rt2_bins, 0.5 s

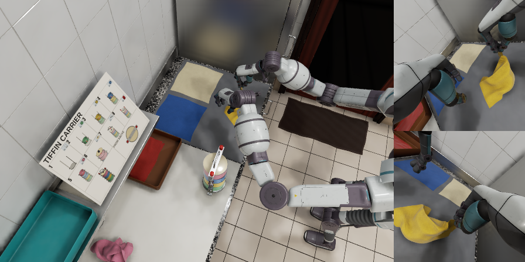R 850 -258 114, 8 0 -100, 100 5 8, 0, tips 22 44 152, 31 58 153, 6 56 153. L 865 -50 152, 4 0 -100, -86 51 -4, 42, tips 21 -27 154, 30 -89 154, 6 -90 154. Base. Camera 624 895 1519, 20 -47 -86, -92 -40 0

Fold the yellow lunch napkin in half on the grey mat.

0 128 127 128 128 128 133 255 128 128 128 128 128 128 128 128 128 131 79 75 127 135 123 164 128 128 128 128 128 128 128 128 128 128 128 128
